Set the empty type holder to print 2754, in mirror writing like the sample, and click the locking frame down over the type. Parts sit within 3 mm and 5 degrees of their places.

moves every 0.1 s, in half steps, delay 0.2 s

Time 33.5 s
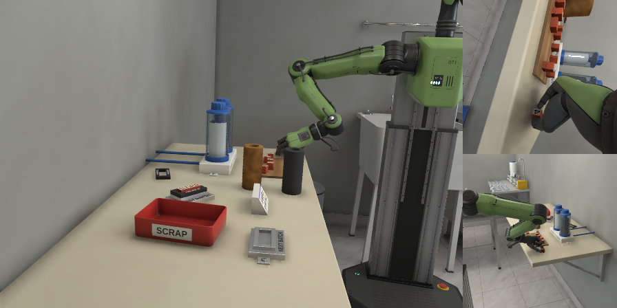C514 R552589619447556564424501435010t515529624i515565626m506543574r490540566e572516658

Rt500504500i501494500
Rt500503499i500495498
Rt501508497i501490496m500500498r500500498
Rt501515495i502485494m500500497r500500497
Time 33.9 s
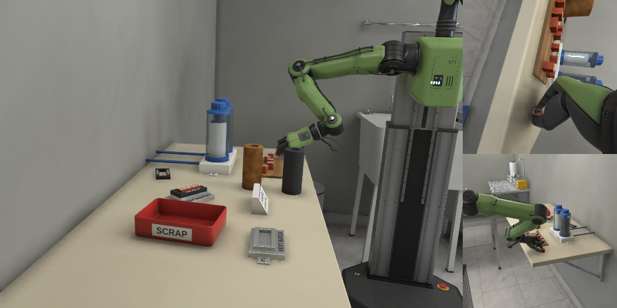C514 R552589619447556564424501435005t515532625i516560626m506544575r490540566e572516658

Rt502517495
Ri503486495m500500497r500500497
Rt502516495i503485495m500500497r500500497
Rm500500497
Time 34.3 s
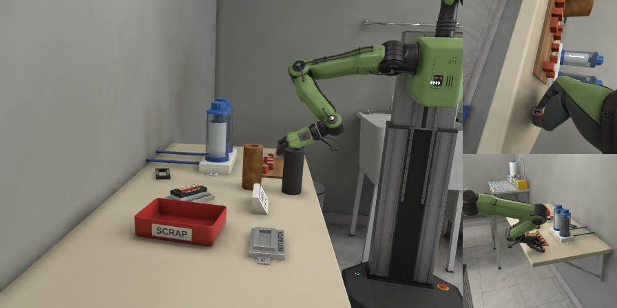C514 R552589619447556564424501435003t515532624i516558625m506544572r490540563e572516658

Rm500500497r500501497
hold
Rt502515495m500500497r500501497
R500490500e500488502
